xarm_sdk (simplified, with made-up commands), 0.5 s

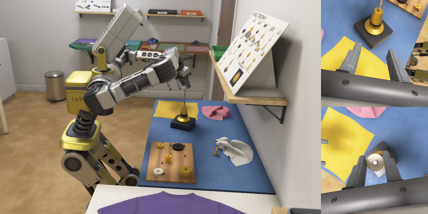R 446 130 242, 40 30 -87, 60 -80 0, 30. L 400 274 174, 23 -73 -64, -96 -29 0, 47. Base. Camera 284 -1310 751, 2 91 -41, 100 -1 2
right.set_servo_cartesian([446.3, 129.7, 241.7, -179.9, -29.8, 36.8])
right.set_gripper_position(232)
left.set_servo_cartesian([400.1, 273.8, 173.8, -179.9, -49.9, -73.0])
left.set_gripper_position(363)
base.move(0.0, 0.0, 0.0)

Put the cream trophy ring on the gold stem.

right.set_servo_cartesian([446.7, 129.6, 232.4, -179.9, -29.8, 36.8])
right.set_gripper_position(180)
left.set_servo_cartesian([400.1, 273.7, 173.8, -179.9, -50.0, -73.0])
